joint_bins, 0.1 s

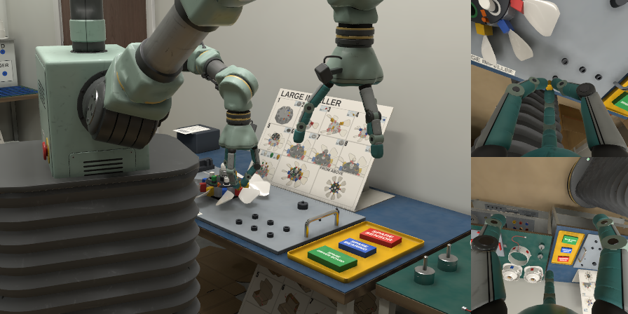R joints -17 132 25 111 -79 93 95, 389 -348 342, 0 0 -100, 0 100 0, 142, tips 0 -82 147, 71 41 147, -71 41 147. L joints 96 41 -105 126 -121 94 42, 393 165 109, 0 0 -100, 97 -25 0, 8, tips 0 12 146, 10 -6 146, -11 -6 146. Torso joints 356. Base. Camera -135 -1200 584, 34 90 -27, 93 -36 0

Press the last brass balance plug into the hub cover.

128 128 128 128 128 128 128 255 128 128 128 128 128 128 128 128 128 133 138 121 121 132 125 96 0 128 128 128 128 128 128 128 128 128 128 128 128 128
